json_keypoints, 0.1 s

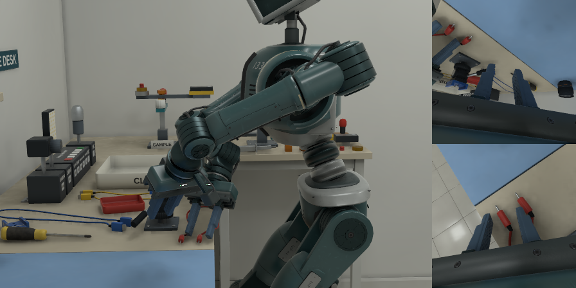R 278 320 22, 29 62 -73, 91 -42 2, 39. L 354 439 108, 36 -49 -79, 81 58 1, 30. Base. Camera 258 1646 466, -1 -98 -18, -100 2 -2
{"right": {"points": [242.3, 245.9, 109.5, 250.9, 332.0, 21.3, 304.4, 307.5, 22.3]}, "left": {"points": [309.8, 498.4, 202.4, 373.8, 453.6, 108.0, 333.3, 424.8, 107.3]}, "base": [0.0, 0.0, 0.000]}

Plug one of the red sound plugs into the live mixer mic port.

{"right": {"points": [242.1, 246.4, 101.7, 250.9, 332.6, 13.5, 304.3, 307.9, 14.4]}, "left": {"points": [309.8, 498.3, 202.5, 373.8, 453.5, 108.1, 333.4, 424.7, 107.4]}, "base": [-0.1, 0.1, 0.000]}
